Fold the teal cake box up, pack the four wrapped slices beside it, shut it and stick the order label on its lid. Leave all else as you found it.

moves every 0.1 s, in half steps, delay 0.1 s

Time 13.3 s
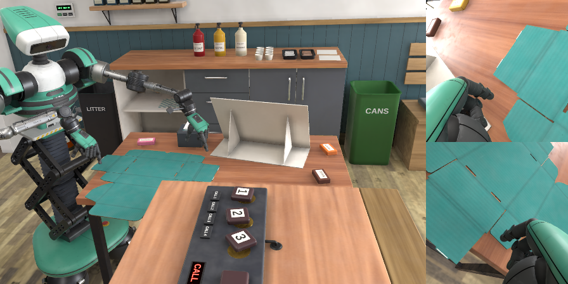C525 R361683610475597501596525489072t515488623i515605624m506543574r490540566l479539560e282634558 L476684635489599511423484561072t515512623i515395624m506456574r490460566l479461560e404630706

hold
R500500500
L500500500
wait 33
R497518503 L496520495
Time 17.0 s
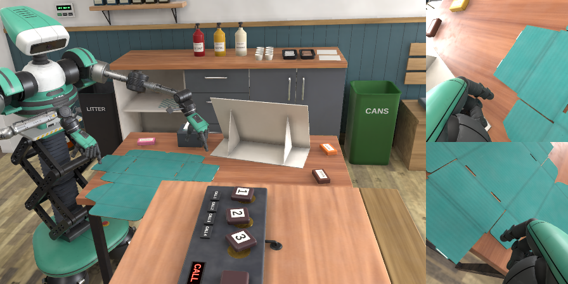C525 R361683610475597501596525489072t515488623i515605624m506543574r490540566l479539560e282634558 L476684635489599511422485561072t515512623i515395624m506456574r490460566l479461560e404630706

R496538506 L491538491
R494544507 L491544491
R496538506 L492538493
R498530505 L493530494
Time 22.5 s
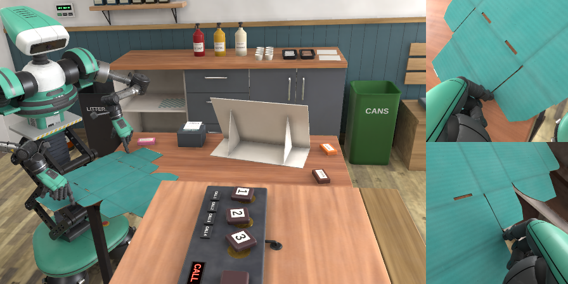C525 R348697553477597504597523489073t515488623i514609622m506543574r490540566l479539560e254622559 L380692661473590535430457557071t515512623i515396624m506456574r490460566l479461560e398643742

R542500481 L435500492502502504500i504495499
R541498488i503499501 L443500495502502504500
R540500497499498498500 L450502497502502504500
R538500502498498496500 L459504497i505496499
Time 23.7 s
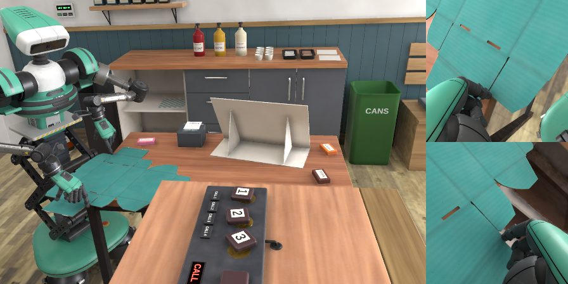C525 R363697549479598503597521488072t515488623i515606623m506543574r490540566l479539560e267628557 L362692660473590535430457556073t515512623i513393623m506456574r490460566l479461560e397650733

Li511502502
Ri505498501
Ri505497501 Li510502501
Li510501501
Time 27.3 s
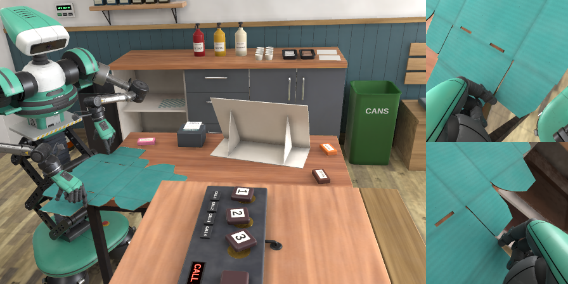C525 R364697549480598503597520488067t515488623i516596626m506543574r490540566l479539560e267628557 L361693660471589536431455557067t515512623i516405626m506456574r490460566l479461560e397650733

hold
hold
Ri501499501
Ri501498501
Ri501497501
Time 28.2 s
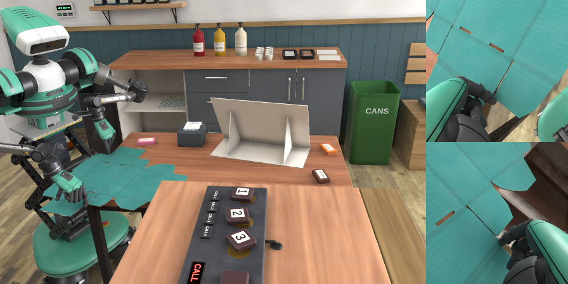C525 R363697549480598503597521488067t515488623i515597626m506543574r490540566l479539560e267628557 L361693660471589536431455557067t515512623i516405626m506456574r490460566l479461560e397650733

hold
Ri501499500 Li500496499
Ri501500500 Li500495498
Li500494498
Ri501501500 Li501493498
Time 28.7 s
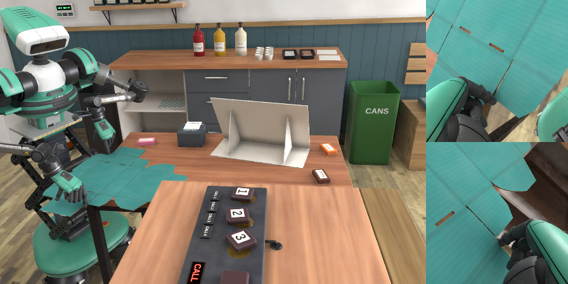C525 R363697549480598503597521488067t515488623i515596626m506543574r490540566l479539560e267628557 L361693660471589536431454557067t515512623i515404626m506456574r490460566l479461560e397650733

Li501494499
hold
Ri501501500
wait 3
Ri501501500 Li501494498
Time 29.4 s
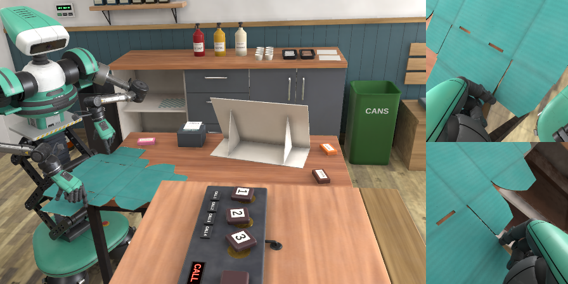C525 R363697549480598503597521488068t515488623i515598626m506543574r490540566l479539560e267628557 L361693660471589536431454557067t515512623i515404626m506456574r490460566l479461560e397650733

hold
Ri501501499 Li502494498
Li502495499
Ri501501499
Ri501501500
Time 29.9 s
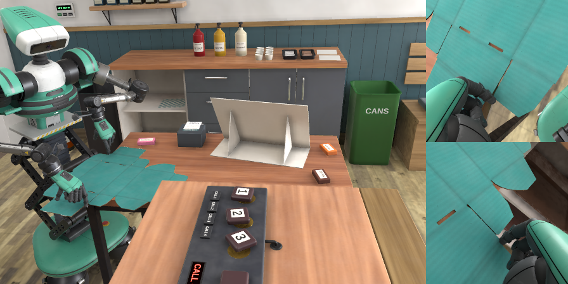C525 R363697549480598503597521488069t515488623i515599625m506543574r490540566l479539560e267628557 L361693660471589536431454557067t515512623i515403625m506456574r490460566l479461560e397650733

Ri501499501 Li502496500
Ri501498501 Li502497500
Ri501496501 Li502498500
hold
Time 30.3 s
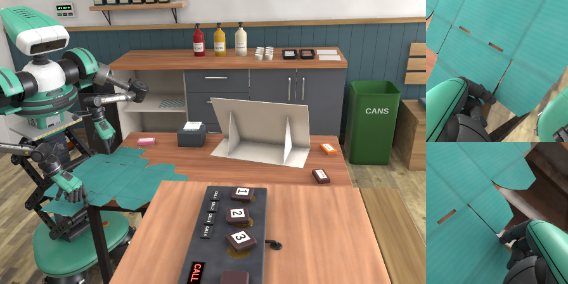C525 R363697549480598503597521488069t515488623i515600625m506543574r490540566l479539560e267628557 L361693660471589536431455557067t515512623i516403626m506456574r490460566l479461560e397650733

Ri501497501 Li501497499
Ri501497501
hold
Li501497500
Li501498500
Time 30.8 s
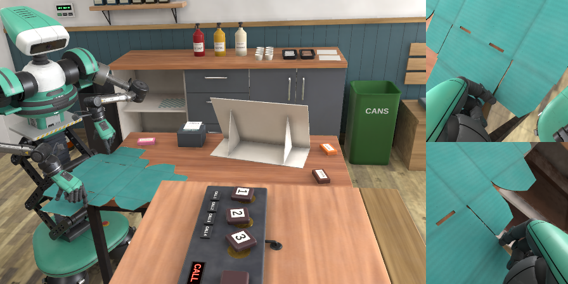C525 R363697549480598503597521488067t515488623i515597626m506543574r490540566l479539560e267628557 L361693660471589536431455557067t515512623i515404626m506456574r490460566l479461560e397650733

hold
Li502497499
hold
Ri502499500
Ri502500500 L501502497i502498500
hold
Li502499500
Li502498500
hold
Ri501499501
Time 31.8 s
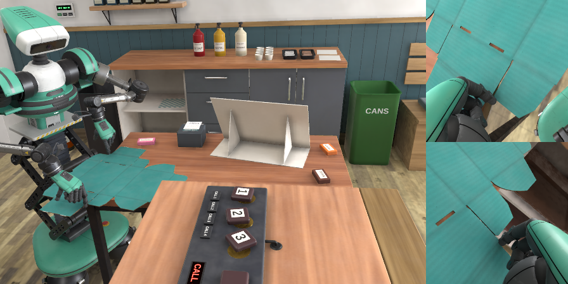C525 R363697549479598503597521488067t515488623i516597626m506543574r490540566l479539560e267628557 L361693660471589536431455557067t515512623i515404626m506456574r490460566l479461560e397650733

hold
hold
R508500498 L503504507
R516502497i501500500 L503508516
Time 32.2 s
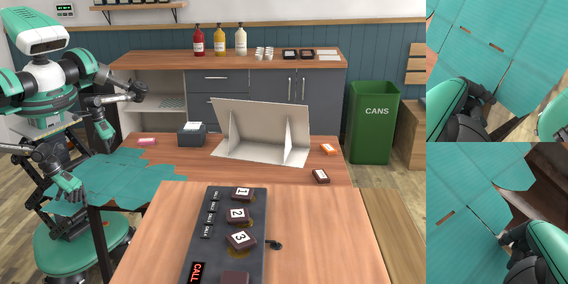C525 R363697549480598503597521488067t515488623i516597626m506543574r490540566l479539560e267628557 L361693660471589536431455557067t515512623i516404626m506456574r490460566l479461560e397650733

R522500499i501502499 L500508509i501498499
R525500502i500506498 L494502496i499495499
R529500502i499508498 L490498492i498493498
R537500505499500498500i499508498 L484498494i498492498
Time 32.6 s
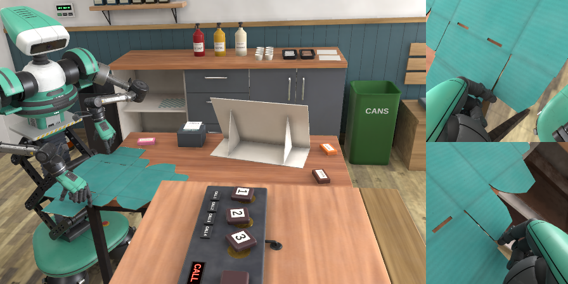C525 R368697549479598503597521488069t515488623i516599625m506543574r490540566l479539560e271629557 L361694662471589536431454557069t515512623i517401625m506456574r490460566l479461560e396650734

R545500506i499506498 L484500494498500501500i499493497
R552500507499500498500 L486500493
R558500506499502498500i500502499 L491500489498498501500i500497498
R562500505 L492500484
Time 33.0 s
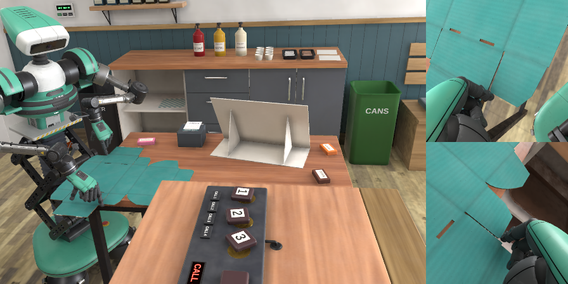C525 R378698551480598503597520488071t515488623i514605624m506543574r490540566l479539560e280632558 L357694660471589536432454557071t515512623i515397624m506456574r490460566l479461560e396652732

R565500503497500497500i501503499 L495500480i500494497
R567500502497500497500 L499500478497498499500
R567500502 L503500477i501493497
R567498502498500496500 L504500476i501493497
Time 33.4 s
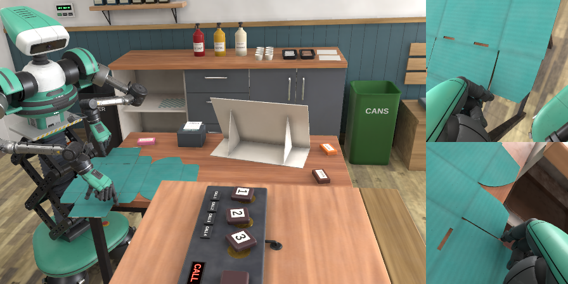C525 R392698551481598502597519486072t515488623i515606623m506543574r490540566l479539560e293635560 L357694656470589534431455556071t515512623i515397624m506456574r490460566l479461560e395653728

R564500501i502502499 L506500475498500501500i501493497
R560500501 L506498475496498500500i501493497
R554500504497502499500i502501500 L507498477i501492497
R546500503497502497500 L506500480
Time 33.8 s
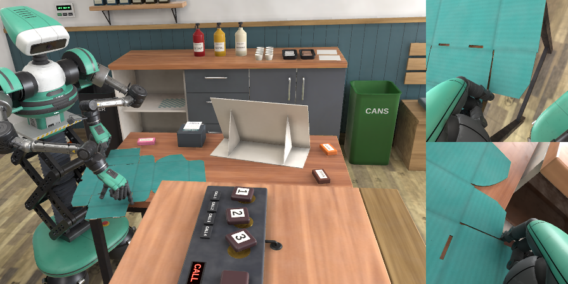C525 R406698552483598502597517486072t515488623i515606624m506543574r490540566l479539560e307636566 L358694651470590533430456556071t515512623i515396624m506456574r490460566l479461560e395654724

R526500504 L503500488
L502500495
R500500500i501498501
Ri501497501
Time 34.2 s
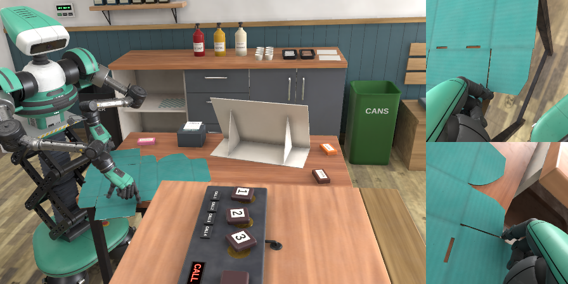C525 R411698552484599500597516485074t515488623i515609622m506543574r490540566l479539560e313635569 L359694649470590532430456556072t515512623i515394624m506456574r490460566l479461560e395654722

Ri501496502
R500498500t500503501i500494502 L500500500t500493502i500499500
R507490497t500508502i500489503 L493494503t500487501i500507501
R513478494t500511501i500484502 L485486507t500485501i500511502e504492498
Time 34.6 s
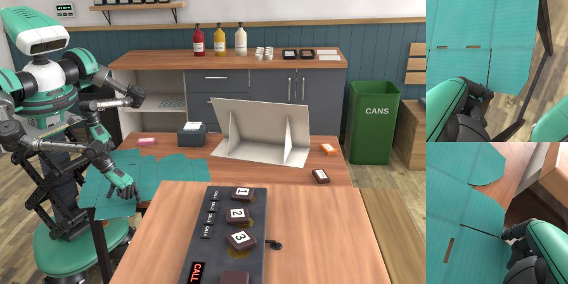C525 R411698552484599500598516485071t515489623i515607623m506543574r490540566l479539560e313635569 L359694649470590532430456556069t515509624i515395624m506456574r490460566l479461560e395654722

R508458498500496500500t500512500i500484497 L485468507t500489498i500513502e514478492
R500446509502492499500t500510498i500488494 L493454503497500499500t500491493i500514493e522464486
R491454528501482497500t500508495i500495496e480484481 L507456492492500493500t500489486i500512490e526456490
R485470549501472497500t500505495i500499497 L522468486484502485500t500490484i500510485e525454497
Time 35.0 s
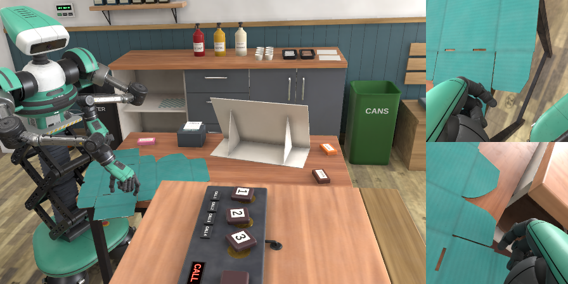C525 R412689553484599500598516489047t515503624i515586621m506543574r490540566l479539560e314632569 L357687649471591530429458557043t515493621i515413623m506456574r490460566l479461560e398650720

R484486560503464497500t500504500i500497500l500500499 L533484481480502481500t500496491i500503492e518466511
R485494564505462496500t500509502i500490498m500500498r500500498l500501498 L540498477477502480500t500497494i500504492
R487496563503462497500t501500499i500501500m500501500r500501500l500501500 L544504476475502479500t500498500i500502501
R485498564503462497500t499499497i500503500m500500501 L543508478474504477500t500491498i501510499m500500498r500500498l500500498
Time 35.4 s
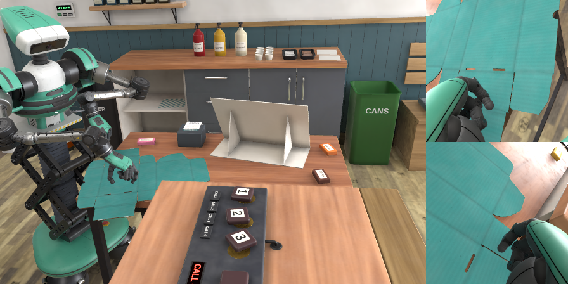C525 R409686566488599498598513515036t515511622i515580619m506543573r490540565l479539559e308632566 L365685644485597517426477563032t516485608i515420610m506456574r490460566l479461560e401643722

R485498562505462496500m500500501r500500501l500500501 L543508478475504474500t500499500i500501500m500501500r500500499l501500500
R485498562505462496500t499498498i500502500 L542508476476502476500t500494498i501507496m500500498r500500498l500500499
R485496562503462497500 L538508478477502478500t500503499i500496497m500500501r500500501l500500501
R485498562503462497500 L536506481477502480500i500498498
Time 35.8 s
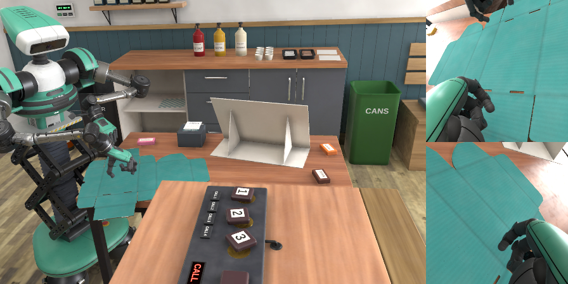C525 R406686579491600497590509542042t515508619i515586620m506544574r490540566l478539560e306635565 L374687638502600499425502566024t516480607i516426609m506457573r490460565l479461559e401642727

R485498564505462496500 L522504490t500504500
R485498564504462494500 L507502497496500495500
R486498561502462495500e503502503
R486498561503464497500
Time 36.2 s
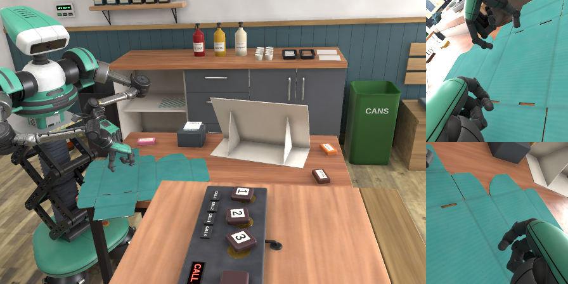C525 R402685592496600497575505566042t515508618i515586620m506544574r490540566l478539560e305637566 L379687636510599491426513566029t516483607i516423608m506456574r490460566l478461559e401642730

R485496559503466497500
R487498552504468498500
R492498530502480499500
hold
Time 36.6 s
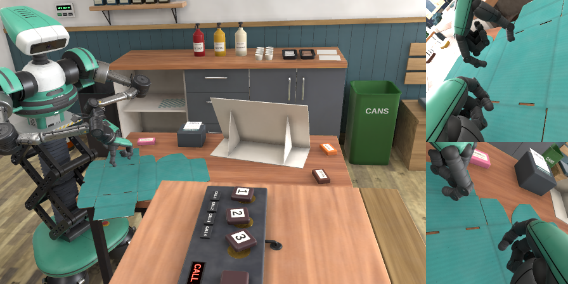C525 R400685604499600498557502582042t515508618i515586620m506544574r490540566l478539560e307638567 L379687636510599491426513566029t516483607i516423608m506456574r490460566l478461559e401643730

R498500501
hold
hold
B500496504
B500489510
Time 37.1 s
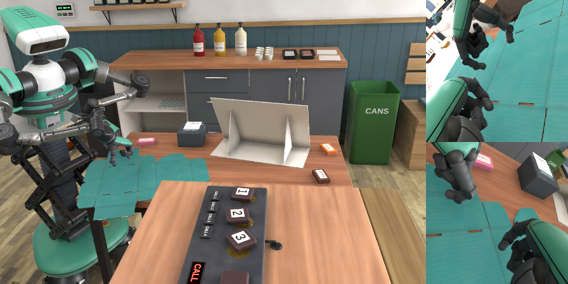C525 R399685604499600498556502583042t515508618i515586620m506544574r490540566l478539560e307638567 L379687636510599491426513566029t516483607i516423608m506456574r490460566l478461559e401643730

B500481518
B500473525
B500466531
B501460537
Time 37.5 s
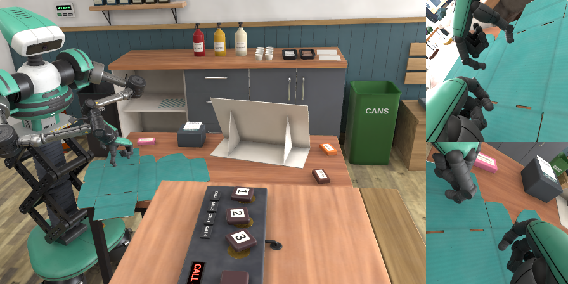C525 R399685603499600498551502586042t515508618i515586620m506544574r490540566l478539560e309638562 L377687634511599492423513562029t516483607i516423608m506456574r490460566l478461559e395643729

B501454543
B502449549
B502444553
B502441556
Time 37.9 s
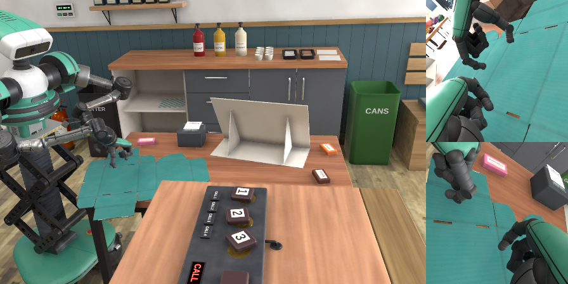C525 R399685600499600498539502592042t515508618i515586620m506544574r490540566l478539560e314638548 L372687627512599493415514551029t516483607i516423608m506456574r490460566l478461559e378643724

B502438558
B503436560
B503436560
R502500499 B503437560
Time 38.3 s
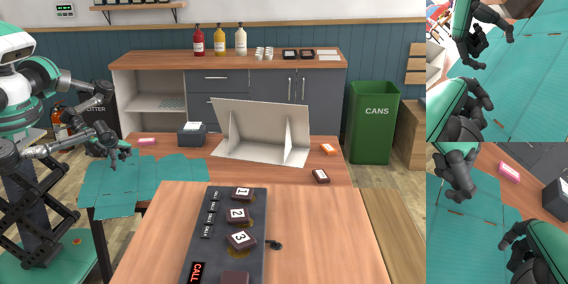C525 R399685595500600498522502597042t515508618i515586620m506544574r490540566l478539560e325638530 L368687618513599495407514535029t516483607i516423608m506456574r490460566l478461559e357643715

B502438559
B502440557
B502443553
B502447549
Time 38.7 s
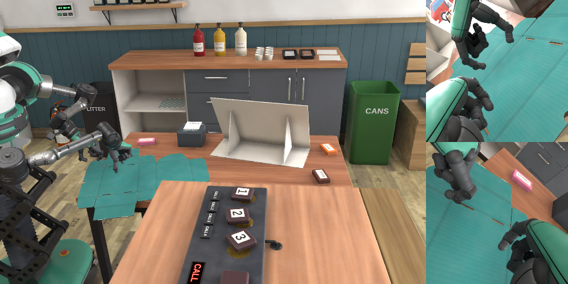C525 R400685591500600498505502600042t515508618i515586620m506544574r490540566l478539560e338638514 L365687608513599498403514519029t516483607i516423608m506456574r490460566l478461559e338643702

B501452545
B501459539
B500465533
B500472527
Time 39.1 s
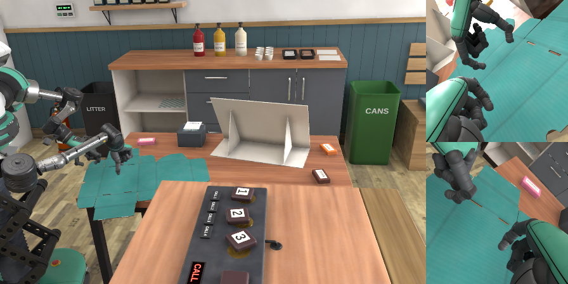C525 R401685588500600498493502600042t515508618i515586620m506544574r490540566l478539560e351638503 L365687600513599500401513506029t516483607i516423608m506456574r490460566l478461559e325643689

B500479520
B500487512
hold
hold
